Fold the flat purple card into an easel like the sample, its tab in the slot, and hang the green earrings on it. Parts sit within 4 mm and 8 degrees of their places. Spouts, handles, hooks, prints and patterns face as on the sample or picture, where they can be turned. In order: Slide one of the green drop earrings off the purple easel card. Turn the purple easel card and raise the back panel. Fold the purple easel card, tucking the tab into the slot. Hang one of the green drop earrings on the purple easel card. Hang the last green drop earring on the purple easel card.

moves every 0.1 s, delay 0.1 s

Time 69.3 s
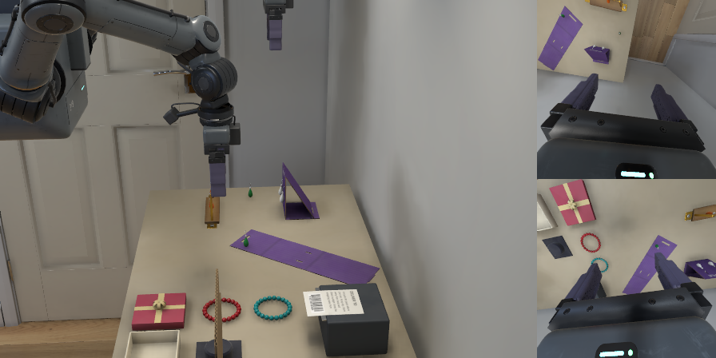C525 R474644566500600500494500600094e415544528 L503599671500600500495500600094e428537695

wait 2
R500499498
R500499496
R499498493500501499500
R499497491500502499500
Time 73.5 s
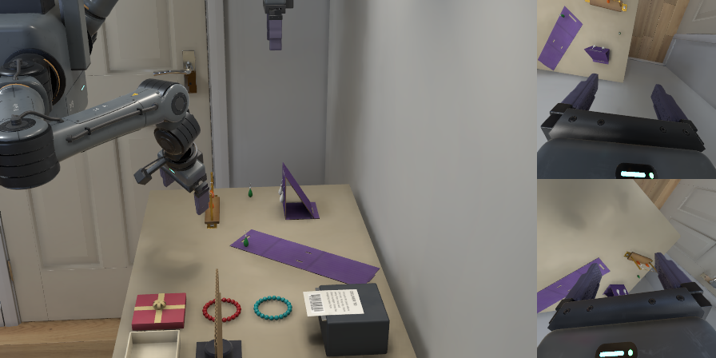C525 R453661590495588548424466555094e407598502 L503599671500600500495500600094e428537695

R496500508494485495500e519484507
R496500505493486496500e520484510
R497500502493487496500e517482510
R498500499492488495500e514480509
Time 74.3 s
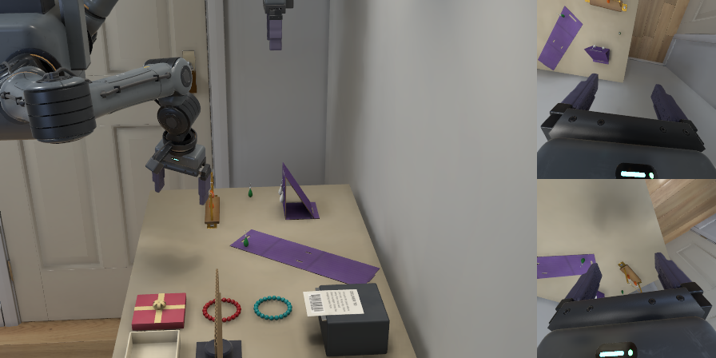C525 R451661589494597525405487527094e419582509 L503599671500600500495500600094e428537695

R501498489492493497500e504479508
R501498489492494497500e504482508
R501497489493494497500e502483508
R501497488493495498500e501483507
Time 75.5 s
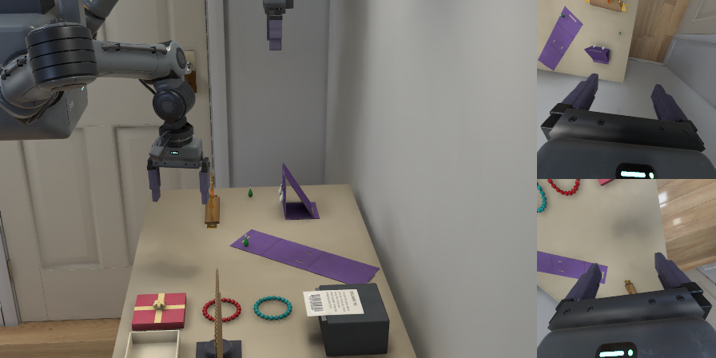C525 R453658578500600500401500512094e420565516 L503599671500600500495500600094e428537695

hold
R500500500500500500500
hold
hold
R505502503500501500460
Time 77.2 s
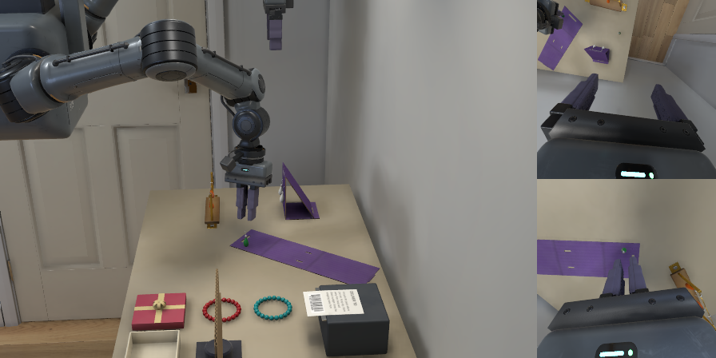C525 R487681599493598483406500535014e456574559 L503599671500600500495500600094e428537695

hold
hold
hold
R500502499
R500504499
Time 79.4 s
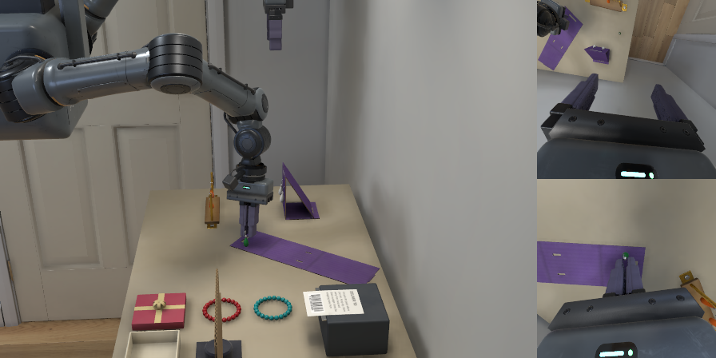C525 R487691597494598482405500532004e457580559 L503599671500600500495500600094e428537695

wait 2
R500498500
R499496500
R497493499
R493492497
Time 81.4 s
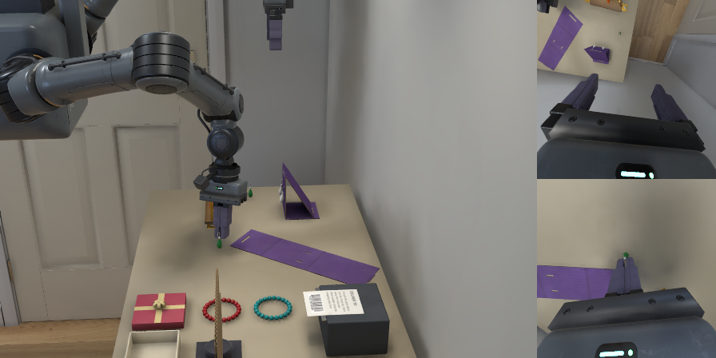C525 R472688591494598481405501532004e453577550 L503599671500600500495500600094e428537695

R500504501498498499500
R499505501498498499500
R500505501498498499500
R500503501
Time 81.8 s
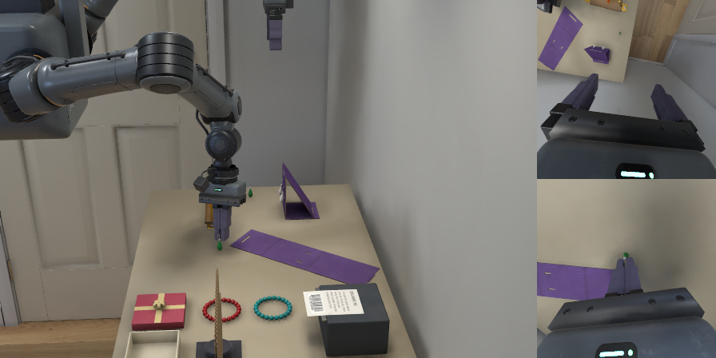C525 R472690592496598478404503529004e455578552 L503599671500600500495500600094e428537695

R500502500499499500510
R500501500500500500500
hold
hold
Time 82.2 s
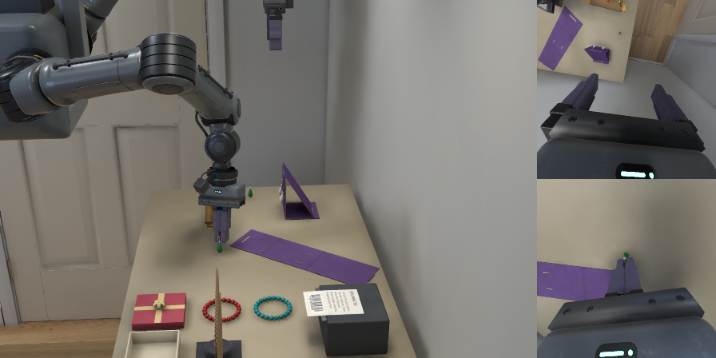C525 R472691592497597477404503529006e455578553 L503599671500600500495500600094e428537695

R500499500
R500497501
R500495501
R500490502
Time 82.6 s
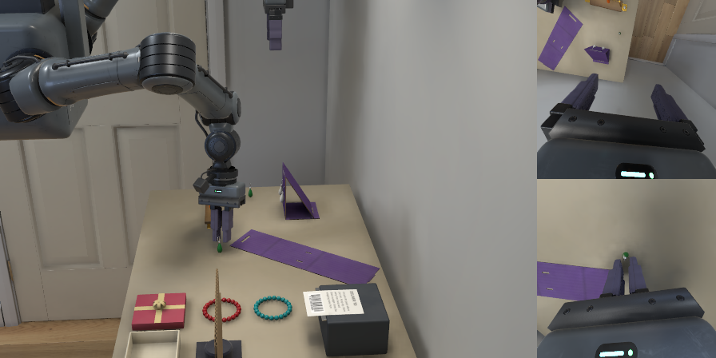C525 R472690592497597478404503529014e455578553 L503599671500600500495500600094e428537695

R501485503
R501484504
R500485504e497488503
R500488503
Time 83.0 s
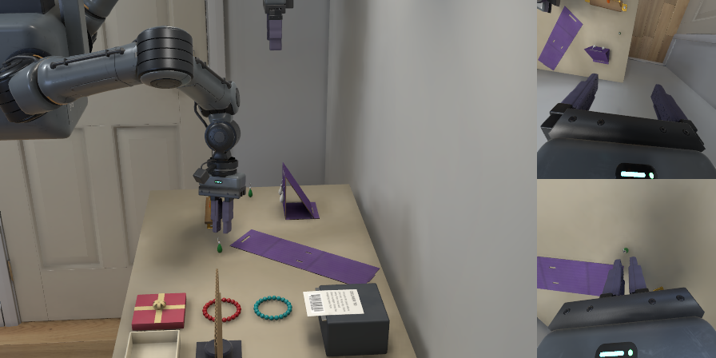C525 R472685593497597478404503529014e454575553 L503599671500600500495500600094e428537695

R501492502
hold
hold
hold
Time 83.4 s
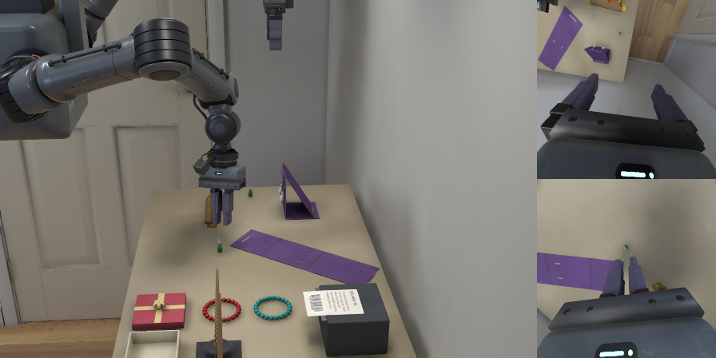C525 R473681594497597478404503529014e453572553 L503599671500600500495500600094e428537695

hold
hold
hold
hold
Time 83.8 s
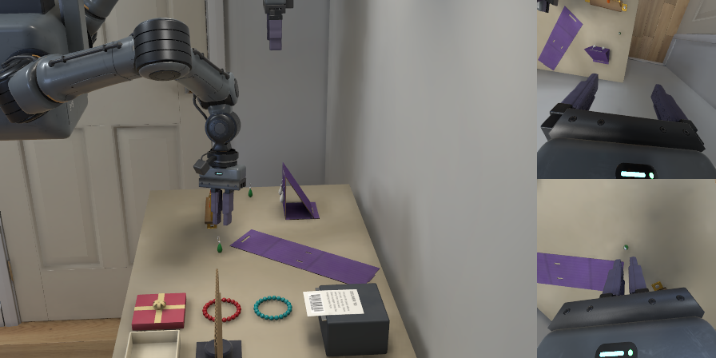C525 R473681594497597478404503529014e453572553 L503599671500600500495500600094e428537695

hold
hold
hold
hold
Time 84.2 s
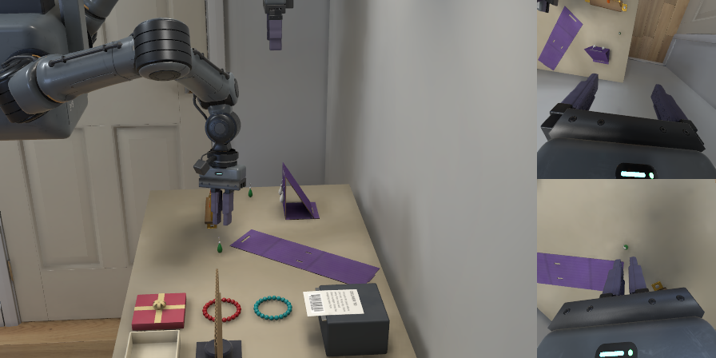C525 R473681594497597478404503529014e453572553 L503599671500600500495500600094e428537695

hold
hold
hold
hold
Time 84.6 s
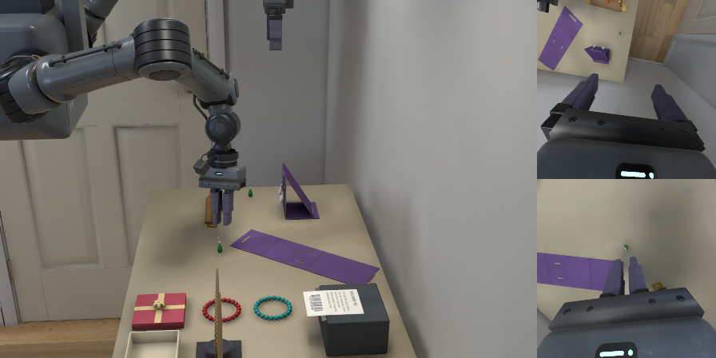C525 R473681594497597478404503529014e453572553 L503599671500600500495500600094e428537695

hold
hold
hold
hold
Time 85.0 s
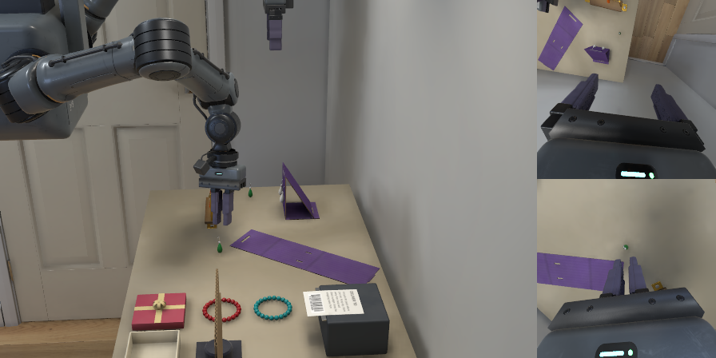C525 R473681594497597478404503529014e453572553 L503599671500600500495500600094e428537695

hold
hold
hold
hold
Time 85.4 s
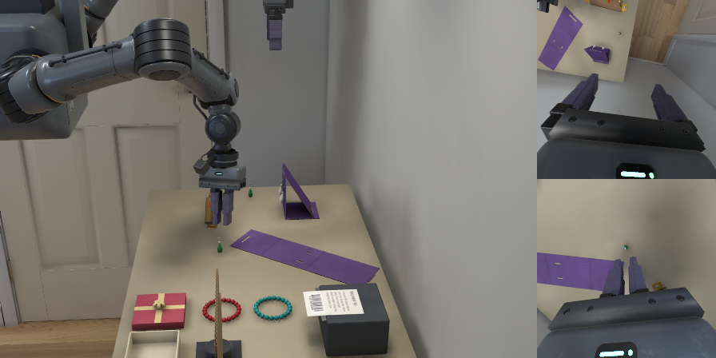C525 R473681594497597478404503529014e453572553 L503599671500600500495500600094e428537695

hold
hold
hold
R500497500
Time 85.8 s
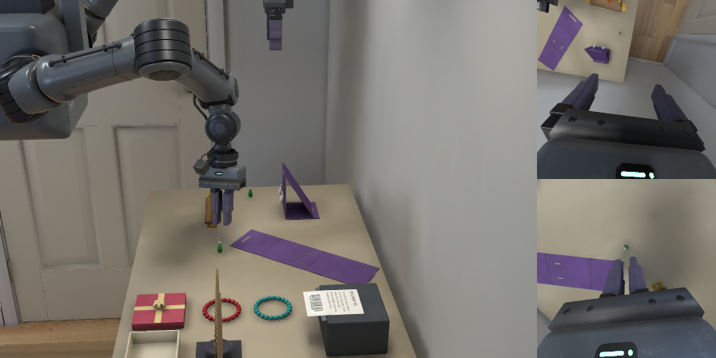C525 R473681594497597478404503529014e453572553 L503599671500600500495500600094e428537695

R500494500
R500492500
R499491500
R499492500
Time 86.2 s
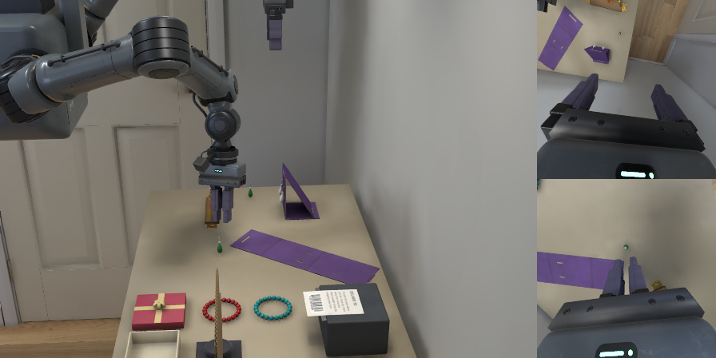C525 R473679594497597478404503529014e452571553 L503599671500600500495500600094e428537695

R500494499
R501496499
hold
hold
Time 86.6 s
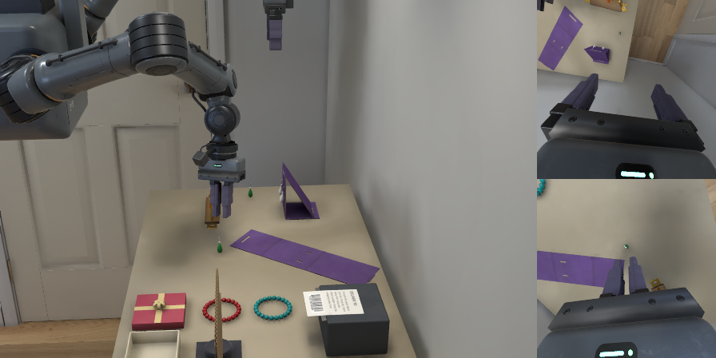C525 R473676594497597478404503529014e451569552 L503599671500600500495500600094e428537695

hold
B502499495
B506496482
B512492464
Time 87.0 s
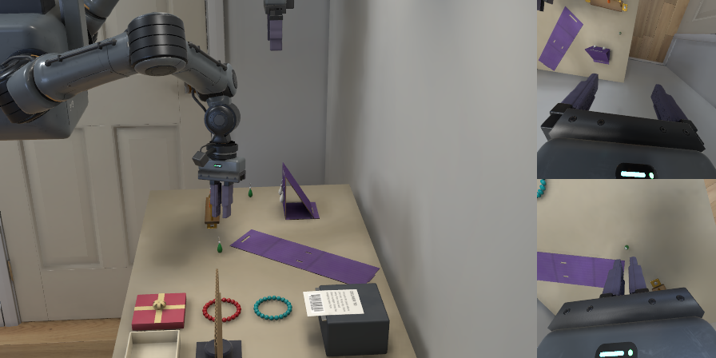C525 R472676591496597478405503531014e450569550 L504599668500600500497500600094e430537693

B517489449
B520487441
R500500500 B520487441
B518489448
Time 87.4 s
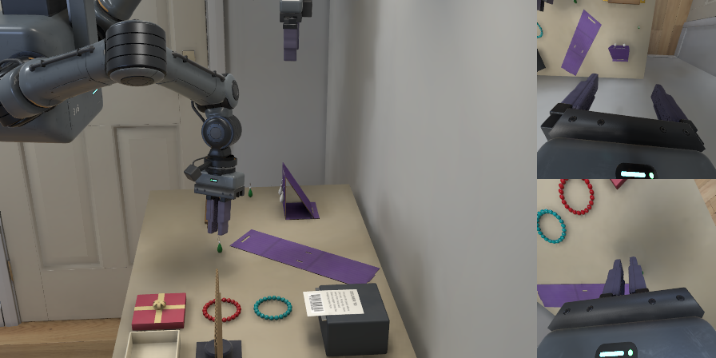C525 R471676568493597479411504546014e442569531 L515599639500600500514500599094e446537676

B513492461
B507496480
hold
hold
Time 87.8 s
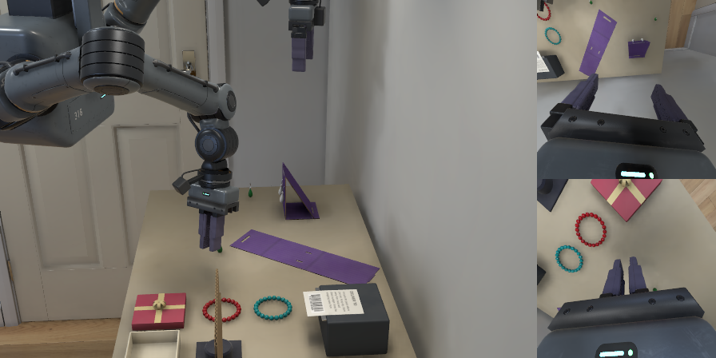C525 R469676558491597479415503553014e437569524 L518599625500600500522500598094e452537668

hold
hold
hold
hold
R505501501501497500540 L499503502499504500460
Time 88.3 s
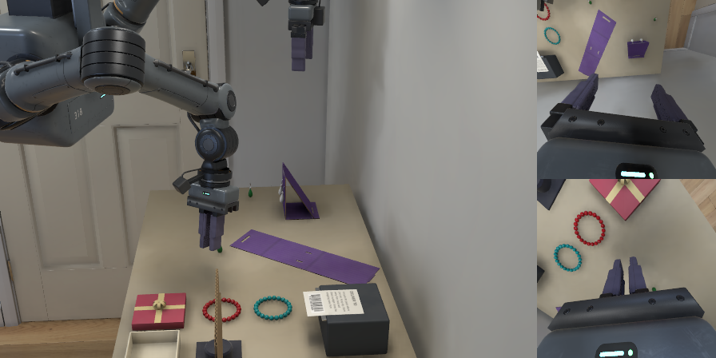C525 R469676559491597479415503553014e438569524 L518599626500600500521500598094e452537668

R511503503502492501540 L497507504497509499460
R520505506503485502540 L494512508495517498460
R529508508504479503540 L491517511493526497460
R538510510506473503540 L488522514491533495460
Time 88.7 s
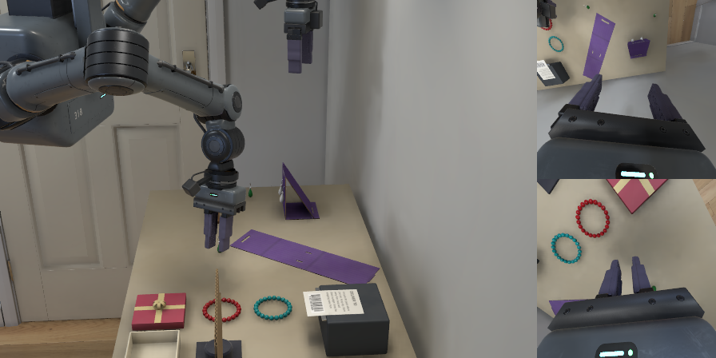C525 R474678560492598481409501542029e439570526 L517602627501600496535503594074e454536679

R545511511507467503540 L486525515490538493460e503503564
R547512512507465503536e517517520 L485527515490539492466e501508560
R548512512506465502500e517525518 L484528516490539490500e504517559
R547512512506465501500e517523522 L485527516491539488500e502521556
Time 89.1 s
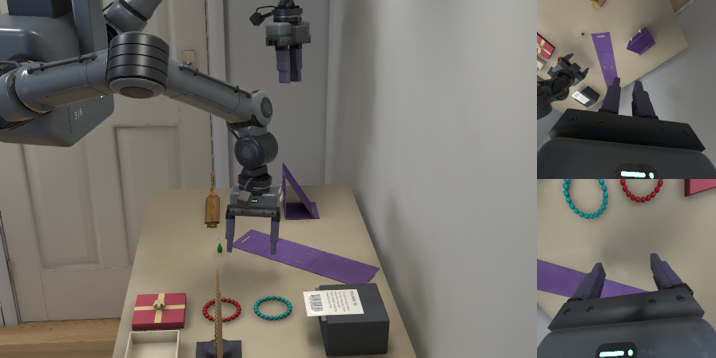C525 R495683566494599488401493490093e448578537 L510614634505597478584507554012e456540712

R547512513506464500500e516522526 L485527516491539487500e501526552
R548511512506464500500e516525529 L485527516491538485500e500531551
R547512512506466499500e515527534 L485527517491537484500e498535550
R541511511505470499500e513526536 L485527517492537482500e495537547
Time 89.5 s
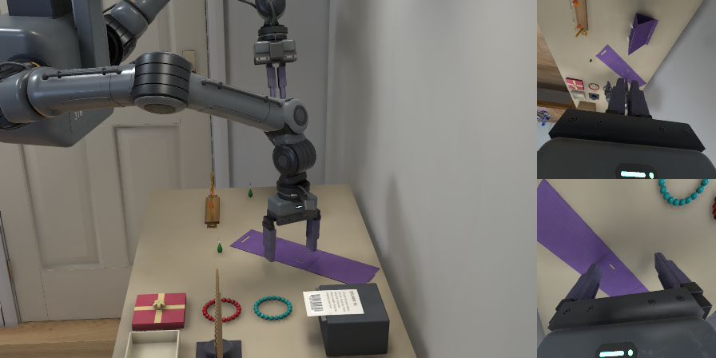C525 R516688571497600495420495440094e455589550 L503626641509592461599490498012e456553735

R533509508503475499500e510526535 L485527517492536480500e492540544
R523506505502482499500e506521528 L485527516492535478500e489545543
R514503504501489499500e503514518 L485527516493534476500e485545540
R507501501 L485527516493533475500e480547537
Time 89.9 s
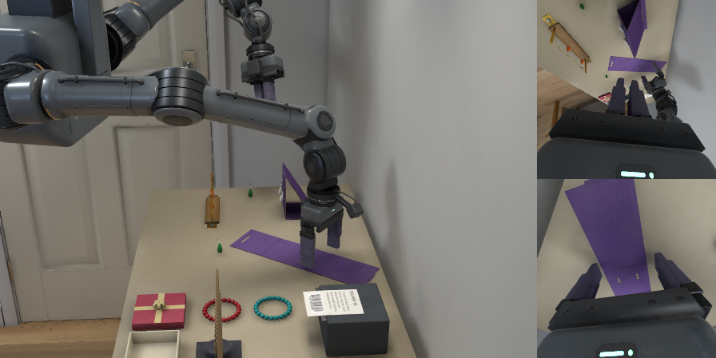C525 R528691575499600500443499418094e458597561 L497636647511584447582462457012e453567749

R503500500500499499500 L485525516493532475500
L487523515494528476500
L489519512495523479500e477532520
L493513509497515485500
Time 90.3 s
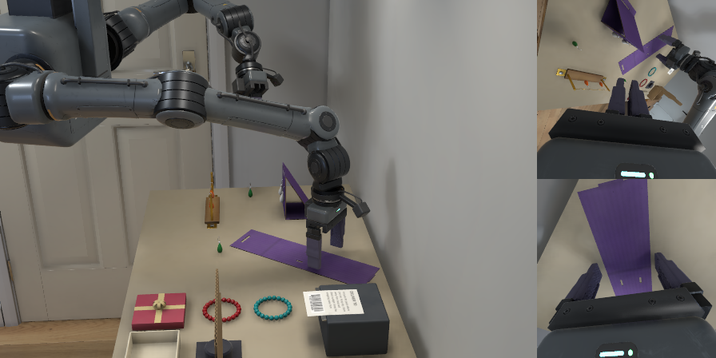C525 R529692575500600500447500415094e458598564 L490648655513573433530433433012e440589766

R500500500 L495508506498509491500
L498504502499505495500
hold
hold
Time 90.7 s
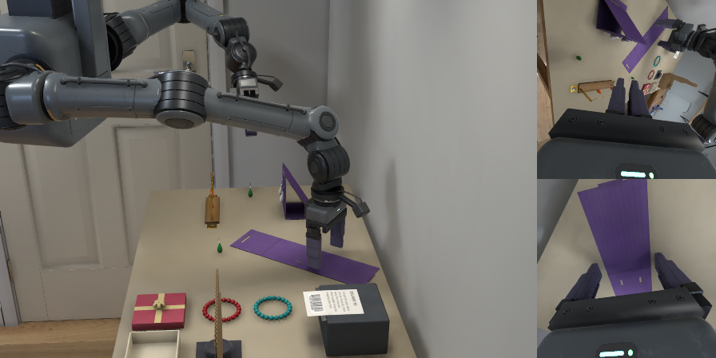C525 R529692575500600500446500416094e458598563 L489651657513570429513428432012e437592768

hold
R500501500
R500503500
R500505500
R499506500
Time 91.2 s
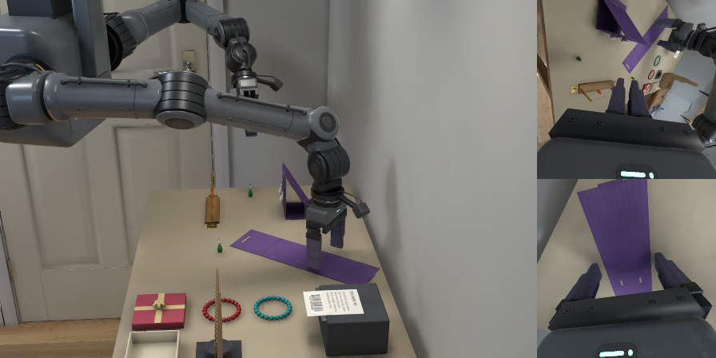C525 R530692575500600500446500416094e458599564 L489652657513570429513428431012e437592768

R499507500
R500508500
R500507500
R500506500
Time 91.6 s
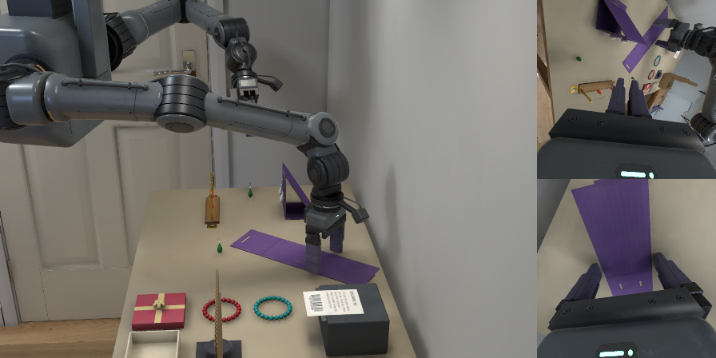C525 R529695575500600500446500416094e458601564 L489652657513570430513428431012e437592768

hold
R500502501500500500492
hold
hold
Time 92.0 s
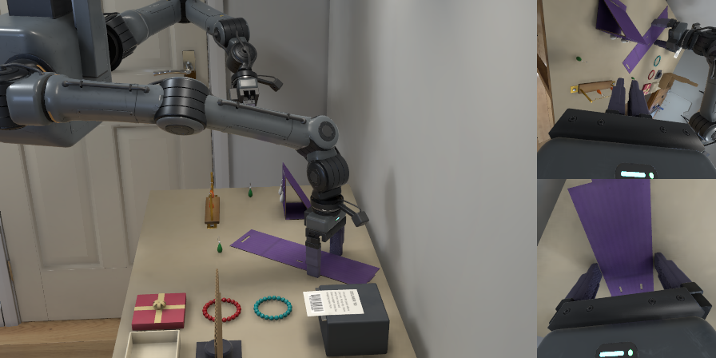C525 R529697575500600500446500416094e458602564 L489652657513570429513428431012e437592768

hold
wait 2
R500501500500500500496
R500499500
R500495501
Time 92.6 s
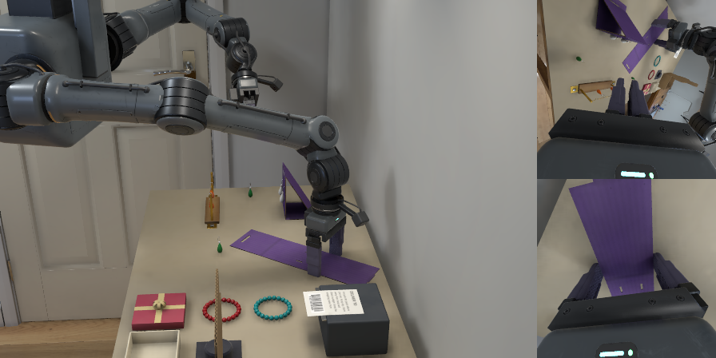C525 R529697575500600500446500416089e458602565 L489652657513570430513428431012e437592768

R499485501500498500500
R498475502500497500500
R497464503500495500500
R495456505500492501500
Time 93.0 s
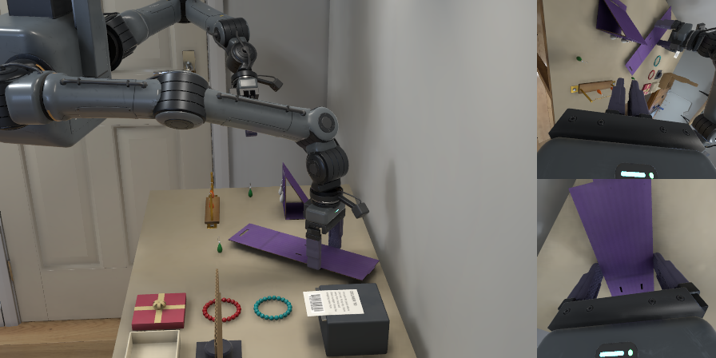C525 R529691576500600500448500414089e458597562 L489652657513570430513428431012e437592768

R493451506500489501500
R492453509500487500500
R489462511500484500500
R487473513500479501500
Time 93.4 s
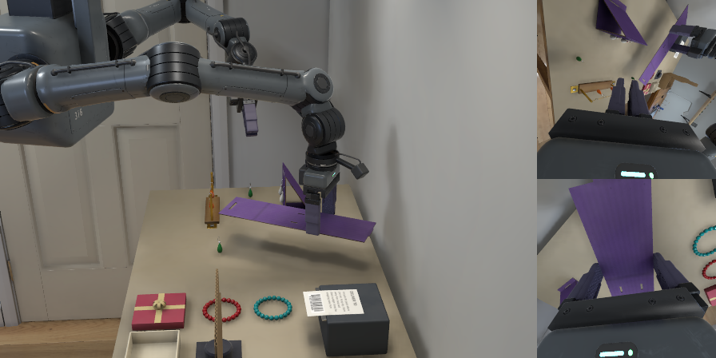C525 R526668579501600500465500406089e455579557 L489651657513570429513428432012e437592768

R485486515500474501500
R484495517501471500500
R483499518501470500500
R482500518500469500500
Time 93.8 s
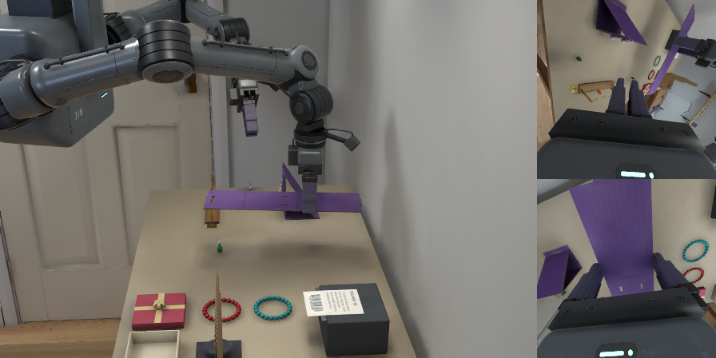C525 R520663585500600500499500400089e453573556 L489652657513570430513428431012e437592768

R482500519500469500500e495485502
R483500518500469500500
R483500518500469501500
R482500518500469501500
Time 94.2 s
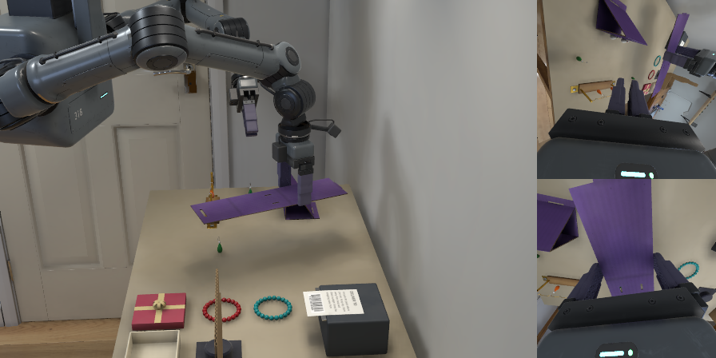C525 R511663594500600500551500414089e450566556 L489652657513570430513428431012e437592768

R482500519500469500500
R483500519501469500500
R483500518501470500500
R482500518500470500500
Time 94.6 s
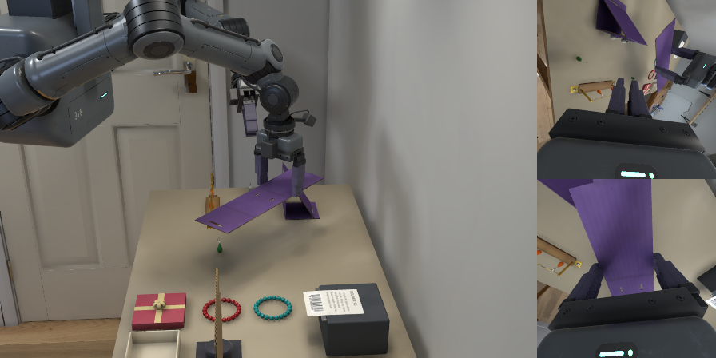C525 R504663601500600500582500442089e449562558 L489652657513570430513428431012e437592768

R482500518500469500500
R483501518500469501500
R484503517500471501500
R485508516500474500500
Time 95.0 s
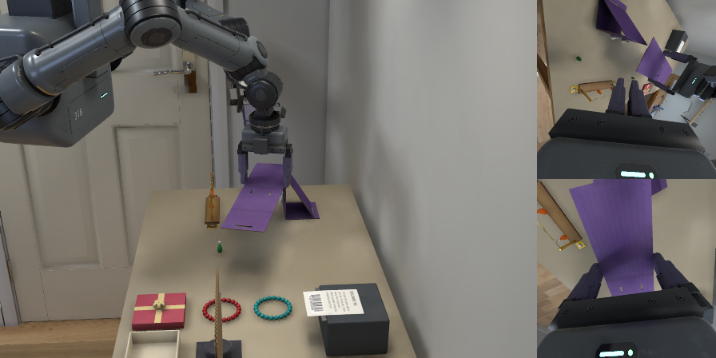C525 R496663609500600500599500486089e447558562 L489652657513570430513428431012e437592768

R489520512501481500500
R493532507501487500500e508512509
R496543504500493500500e514526506
R498549502e517537501
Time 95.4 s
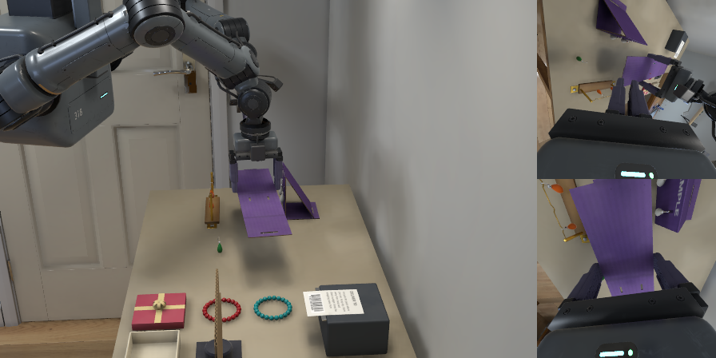C525 R491674614500600500598500518089e451563567 L489651657513570430513428431012e437592768

R500547500e515538499
R500540500500500499500e512536497
R500529500e508528496
R500519500e505521496
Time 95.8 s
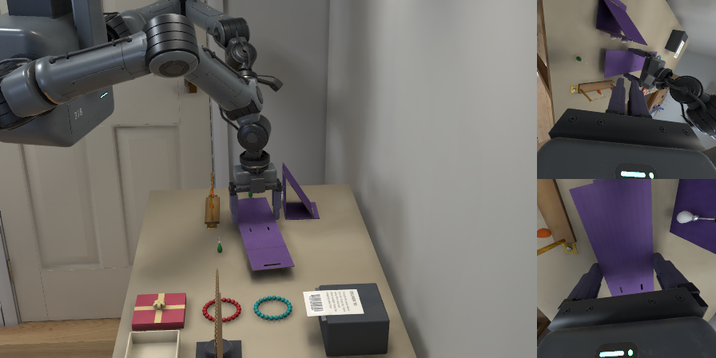C525 R491693615500600500598500519089e456578566 L489651657513570430513428431012e437592768

R501510500e503514496
R501504499e502510497
R500501500
hold
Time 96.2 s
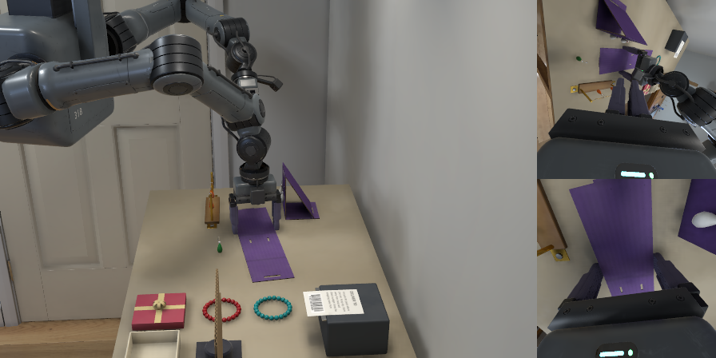C525 R491697614500600500598500519089e457583564 L489652657513570430513428431012e437591768

hold
R500501500502500501500
R500500500505500501500
R500499500510500502500
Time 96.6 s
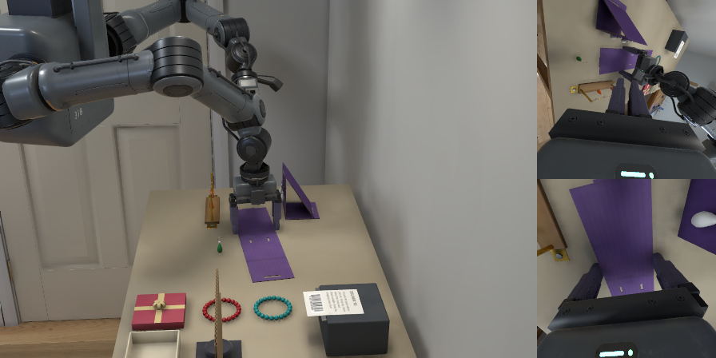C525 R491697614500600502598500518089e457583562 L489652657513570430513428431012e437592768

R500498499514500502500
R500497499518500503500
R500496499521500504500
R500496499523500504500
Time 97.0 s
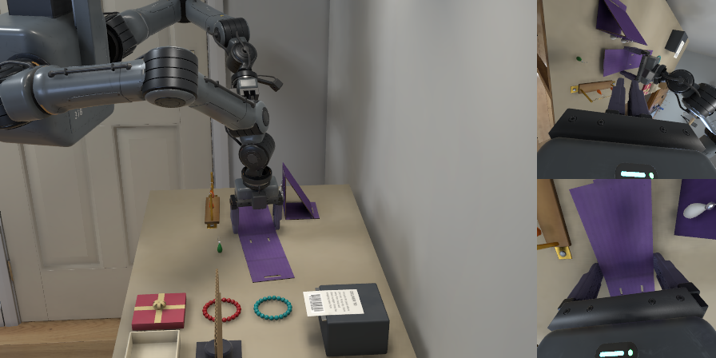C525 R491696614496598520598500519089e455585551 L489652657513570429513428431012e437592768

R500496498523501504500
R500496498522501504500
R501496498522500504500
R501496498523500504500
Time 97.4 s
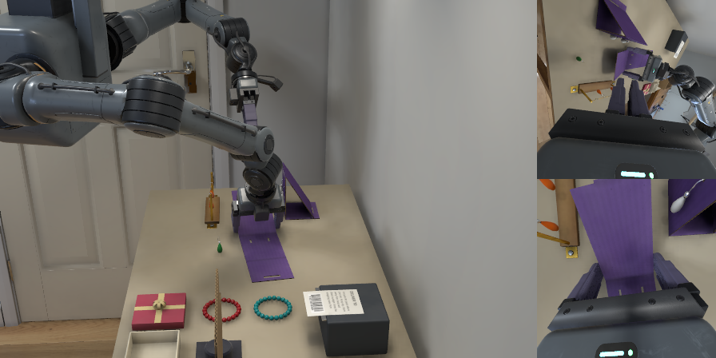C525 R491693614490583554598500518089e448596530 L489651657513570429513428432012e437592768

R500496497523500504500
R500497497522500504500
R501497497522500504500
R501497497521500504500
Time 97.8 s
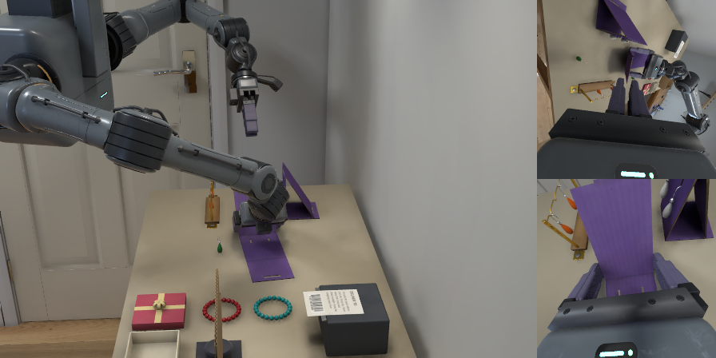C525 R492692612485560579598500518089e442609522 L489651657513570429513428431012e437592768

R500498496519500503500
R500499497514500502500
R500499498509500502500
R500500500500500500500
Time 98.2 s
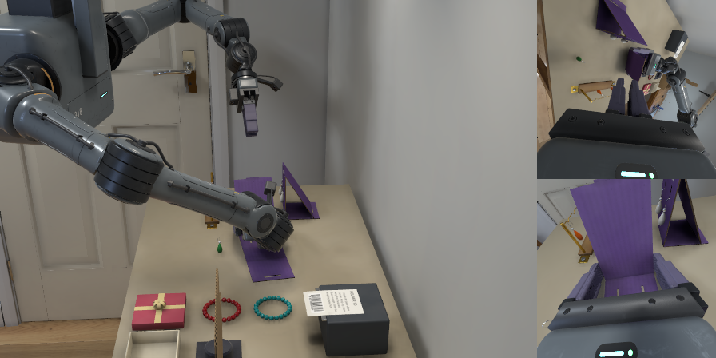C525 R492691611483540590598500518089e440617521 L489652657513570430513428431012e437592768

R500501502492500499500
R500502504484500498500
R500503505478500497500
R499504505475500496500
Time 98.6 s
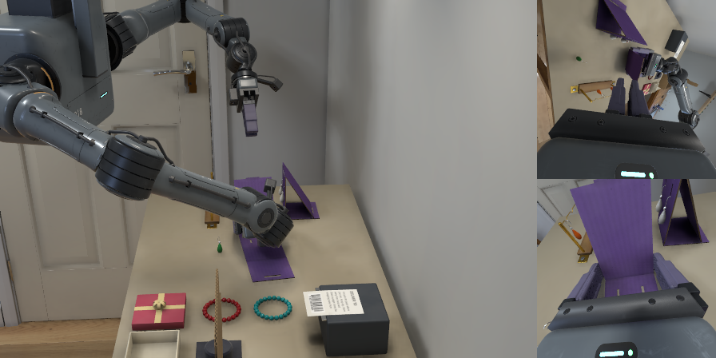C525 R492691612484552584598500518089e443609522 L489652657513570429513428431012e437591768

R499504504475500495500
R498504502477500496500
R499503501480500497500
R500502501486500498500
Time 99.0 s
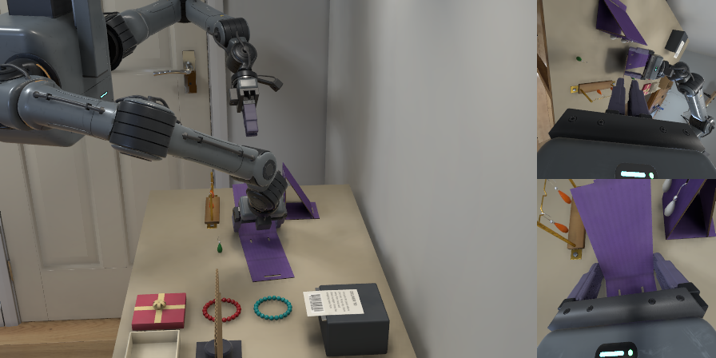C525 R491693613488577563598500518089e447598528 L489652657513570430513428431012e437592768

R500501501492500498510
R499501501496500499500
R500500501
hold
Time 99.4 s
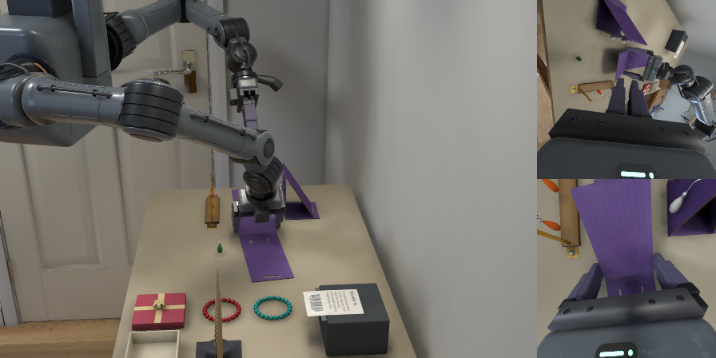C525 R491694614491586550598500518093e450593533 L489652657513570430513428431012e437592768

hold
hold
hold
R500498498
R500495496
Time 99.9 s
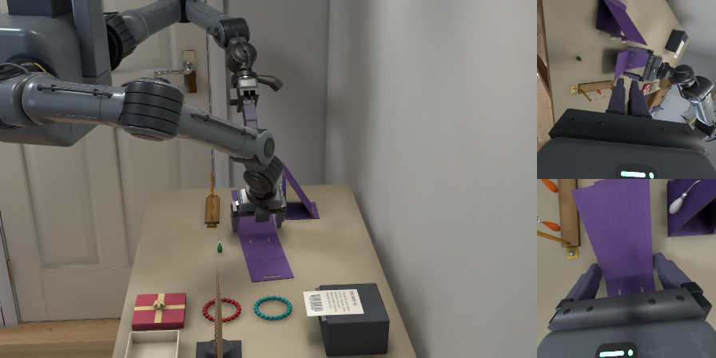C525 R491693613491586551598500518094e449593533 L489652657513570430513428431012e437592768

R501492491499505500500
R501491486498511499460
R499492479496520497460
R499495473495529496460
